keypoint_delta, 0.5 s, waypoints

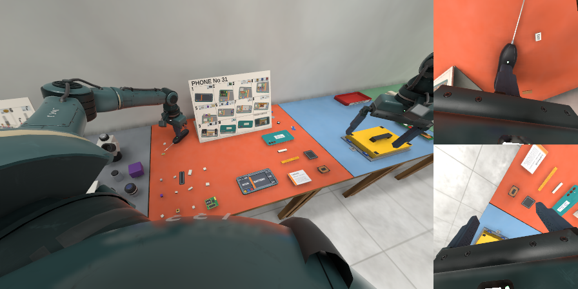R 484 313 327, 0 100 0, -88 0 47, 110. L -197 508 551, 0 100 2, -86 -1 50, 0. Base. Head 28 47. Camera 548, 0 73 68, 100 0 0

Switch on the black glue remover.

R500501502499501499499500499 L499490500463500516533500476 B500500500
